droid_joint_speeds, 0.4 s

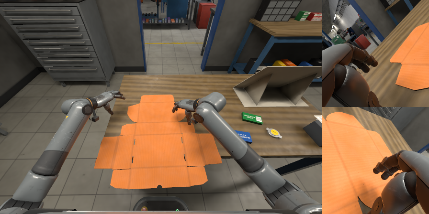R joints 12 34 -26 121 35 -70 4, 528 -114 862, 6 4 -100, 77 64 7, 92, tips 17 -7 124, 29 101 124, 6 101 125, -17 101 121. L joints 3 36 -5 110 57 -48 -20, 601 254 871, 35 -23 -91, -77 49 -41, 92, tips 17 8 123, 29 -101 125, 6 -101 124, -17 -101 121. Torso joints 638. Base. Head 0 49. Camera 128 0 1391, 66 0 -75, 0 -100 0

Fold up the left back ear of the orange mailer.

[-0.03, 0.01, 0.01, 0.06, -0.02, -0.01, 0.01, 0.05, 0.000, 0.000, 0.000, 0.000, 0.000, 0.000, 0.000, 0.000, 0.000, 0.000, 0.000, 0.000, -0.04, 0.01, 0.02, 0.06, -0.01, 0.00, 0.01, 0.04, 0.000, 0.000, 0.000, 0.000, 0.000, 0.000, 0.000, 0.000, 0.000, 0.000, 0.000, 0.000, 0.000, -0.068, 0.000, 0.001, 0.00, 0.00]
